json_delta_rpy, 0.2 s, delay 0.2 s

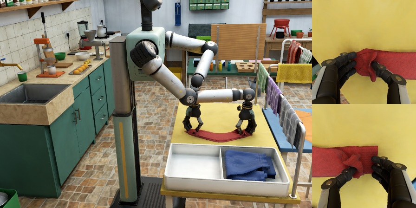R 635 -50 24, 0 -1 -100, 86 50 -1, 37, tips 0 -28 145, 23 26 146, 0 26 147, -23 26 147. L 325 -39 25, 0 1 -100, 91 -41 -1, 37, tips 0 28 145, 23 -27 146, 0 -26 146, -23 -27 146. Base. Camera 395 -1718 869, -16 91 -37, 99 16 -4

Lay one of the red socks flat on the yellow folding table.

{"right": {"position": {"x": -0.4, "y": -0.1, "z": 17.8}, "grip": 0.30}, "left": {"position": {"x": 0.1, "y": 0.3, "z": 17.1}, "rotation": {"roll": -0.2, "pitch": -0.4, "yaw": 0.5}}}
